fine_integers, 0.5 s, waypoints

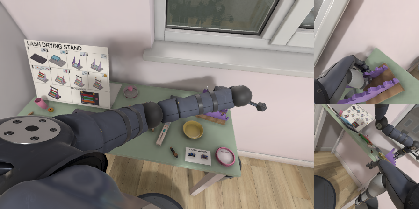R 149 -101 -10, 21 26 -94, 61 72 34, 96, tips 15 -13 123, 24 106 124, 6 106 125, -10 40 66, -21 40 59. L 644 38 58, 0 22 -98, -97 -22 -5, 7, tips 15 -35 124, 24 -58 126, 6 -57 126, -10 -40 66, -22 -39 60. Base. Head 33 51. Camera 114 41 611, 52 34 -78, 54 -84 0
14941,-10130,-955,10213,28077,4911,9600,1451,-1270,12281,2402,10588,12425,632,10644,12503,-1019,4023,6574,-2123,3952,5925,64350,3824,5838,-23236,18392,1968,737,1519,-3470,12415,2364,-5760,12557,628,-5654,12581,-980,-4006,6605,-2164,-3932,5975,0,0,0,5751,8984

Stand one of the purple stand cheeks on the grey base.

14915,-10134,-940,10213,28077,4908,9600,1454,-1210,12299,2397,10593,12450,628,10572,12502,-1032,4083,6489,-2106,3965,5889,64354,3817,5849,-23236,18394,1965,0,1654,-4962,11904,2249,-4914,12304,589,-4738,12227,-980,-4006,6355,-2064,-3932,5775,1,0,4,5725,8987
